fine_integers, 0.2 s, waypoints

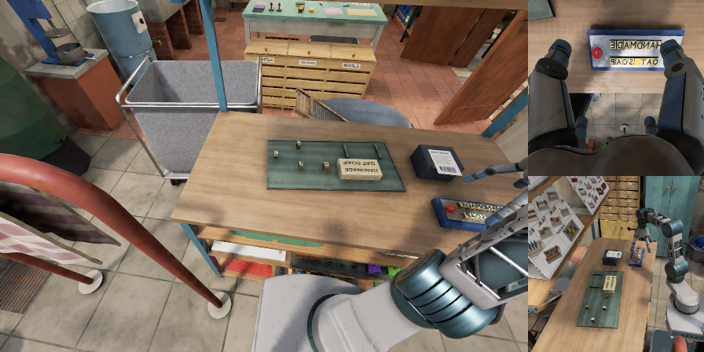R 398 -410 165, 0 0 -100, -70 -71 0, 160, tips 0 -94 157, 93 0 157, 0 93 158, -93 0 158. Base. Camera 14 174 650, 60 9 -79, 15 -99 0
39831,-41001,16476,29044,-11965,-47,16040,0,-9355,15740,9314,0,15742,0,9340,15753,-9316,0,15754,0,0,0

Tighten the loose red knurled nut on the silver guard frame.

done
